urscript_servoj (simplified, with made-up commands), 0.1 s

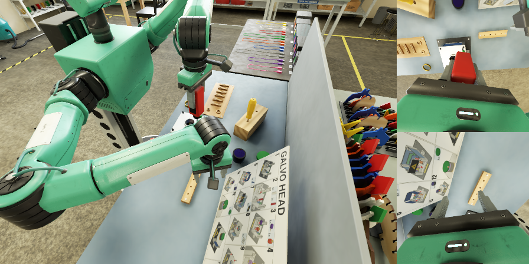R joints 105 54 -100 99 -81 90 -76, 598 -321 134, 0 1 -100, -86 -50 0, 74. L joints 127 -3 -102 80 -51 85 61, 495 -147 285, -1 1 -100, -26 -97 -1, 42. Torso joints 568. Base. Camera 668 -586 666, -24 61 -75, 94 33 -3
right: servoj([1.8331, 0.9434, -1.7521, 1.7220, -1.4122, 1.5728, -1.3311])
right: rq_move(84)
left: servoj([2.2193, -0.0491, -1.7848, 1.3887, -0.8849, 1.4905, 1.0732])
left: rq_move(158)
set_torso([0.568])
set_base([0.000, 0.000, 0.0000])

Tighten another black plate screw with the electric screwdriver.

left: servoj([2.2169, -0.0565, -1.7845, 1.3821, -0.8862, 1.4883, 1.0742])
left: rq_move(181)
set_base([0.000, 0.000, -0.0002])
